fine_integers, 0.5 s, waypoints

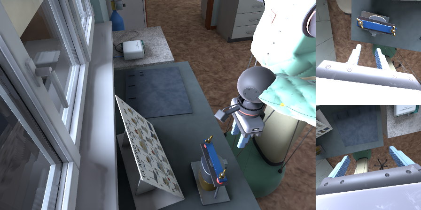R 633 -332 610, 0 0 -100, 0 -100 0, 110. L 502 459 333, 0 0 -100, -5 -100 0, 40. Camera 792 831 882, -9 -72 -69, -99 17 -4
63328,-33218,60957,-31416,10,18,11000,50219,45887,33335,31387,-739,-34,3974

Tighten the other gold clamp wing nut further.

done
